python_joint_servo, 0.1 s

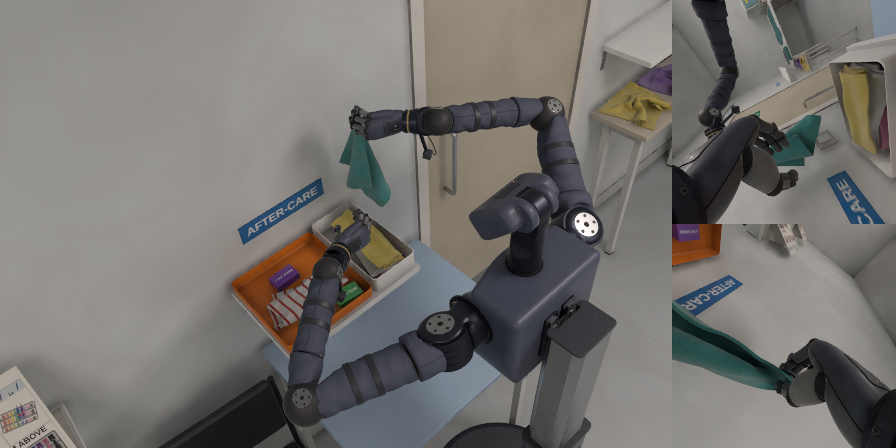R joints 119 37 -89 103 51 -36 -20, 626 -24 777, 99 0 -10, 0 100 5, 0, tips 16 42 123, 21 57 126, 4 54 125, -12 50 121, -27 51 110. L joints 74 74 -62 128 109 -24 -96, 505 140 581, 90 -36 -24, 37 93 0, 36, tips 15 -21 124, 21 -72 125, 4 -72 126, -13 -73 122, -27 -75 109. Torso joints 876. Base. Camera -460 776 1763, 60 -37 -71, -63 -77 -13
right.servo_j([2.078, 0.639, -1.549, 1.796, 0.886, -0.620, -0.356])
right.gripper.move(0.000)
right.move_thumb(0.016, 0.042, 0.123)
right.move_index(0.021, 0.057, 0.126)
right.move_middle(0.004, 0.054, 0.125)
right.move_ring(-0.012, 0.050, 0.121)
right.move_little(-0.027, 0.051, 0.110)
left.servo_j([1.285, 1.290, -1.081, 2.236, 1.901, -0.425, -1.681])
left.gripper.move(0.036)
left.move_thumb(0.015, -0.021, 0.124)
left.move_index(0.021, -0.072, 0.125)
left.move_middle(0.004, -0.072, 0.126)
left.move_ring(-0.013, -0.073, 0.122)
left.move_little(-0.027, -0.075, 0.109)
torso.move(0.876)
base.move(0.000, 0.000, 0.000)

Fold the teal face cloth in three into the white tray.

right.servo_j([2.079, 0.641, -1.549, 1.798, 0.887, -0.622, -0.355])
right.move_thumb(0.016, 0.050, 0.120)
right.move_index(0.020, 0.050, 0.123)
right.move_middle(0.004, 0.052, 0.124)
left.servo_j([1.285, 1.291, -1.080, 2.236, 1.904, -0.426, -1.683])
left.move_thumb(0.015, -0.022, 0.124)
left.move_index(0.021, -0.071, 0.125)
left.move_middle(0.004, -0.071, 0.126)
left.move_little(-0.028, -0.075, 0.109)
